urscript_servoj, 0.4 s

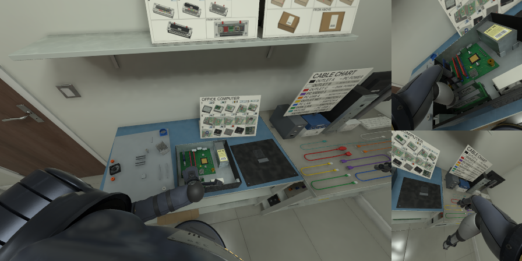R joints 83 101 -73 129 -101 64 -149, 410 -410 434, 0 0 -100, 100 0 0, 96, tips 15 -12 123, 21 106 124, 4 106 125, -13 107 122, -28 104 102. L joints -6 19 -47 113 -31 -88 81, 362 132 82, 6 2 -100, -84 -53 -6, 9, tips 14 -34 124, 24 -57 126, 6 -58 126, -10 -43 56, -22 -42 51. Torso joints 880. Base. Camera 122 28 787, 60 24 -76, 37 -93 0
servoj([1.4403, 1.7710, -1.2774, 2.2504, -1.7667, 1.1175, -2.5944]) # right
rq_move(0) # right
set_thumb([0.015, -0.012, 0.123]) # right
set_index([0.021, 0.106, 0.124]) # right
set_middle([0.004, 0.106, 0.125]) # right
set_ring([-0.013, 0.107, 0.122]) # right
set_little([-0.028, 0.104, 0.102]) # right
servoj([-0.1005, 0.3361, -0.8170, 1.9717, -0.5473, -1.5353, 1.4222]) # left
rq_move(231) # left
set_thumb([0.014, -0.034, 0.124]) # left
set_index([0.024, -0.057, 0.126]) # left
set_middle([0.006, -0.058, 0.126]) # left
set_ring([-0.010, -0.043, 0.056]) # left
set_little([-0.022, -0.042, 0.051]) # left
set_torso([0.880])
set_base([0.000, 0.000, 0.0000])

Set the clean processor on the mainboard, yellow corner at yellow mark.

servoj([1.4390, 1.7705, -1.2796, 2.2502, -1.7692, 1.1150, -2.5934]) # right
servoj([-0.0724, 0.3301, -0.8042, 2.1369, -0.5296, -1.6900, 1.3151]) # left
rq_move(213) # left
set_thumb([0.014, -0.031, 0.124]) # left
set_index([0.024, -0.063, 0.126]) # left
set_middle([0.006, -0.062, 0.126]) # left
set_ring([-0.010, -0.041, 0.062]) # left
set_little([-0.021, -0.040, 0.056]) # left
set_torso([0.881])
set_base([0.000, 0.000, 0.0001])
